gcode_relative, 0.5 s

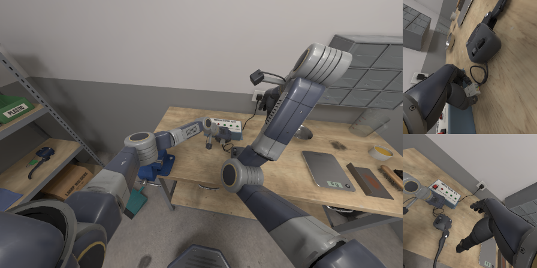R 550 -145 340, 0 0 -100, 100 0 0, 96, tips 15 -12 123, 21 106 124, 4 106 125, -13 107 122, -28 104 102. L 694 -23 27, 38 0 -92, -13 99 -5, 15, tips 14 -23 124, 17 -63 125, 6 -45 63, -10 -43 56, -22 -42 51. Camera 127 15 637, 70 12 -70, 17 -99 0

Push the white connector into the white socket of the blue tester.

T2 G91 G1 X7.3 Y0.4 Z-0.1 A0.7 B-0.6 C-0.9 S0.1
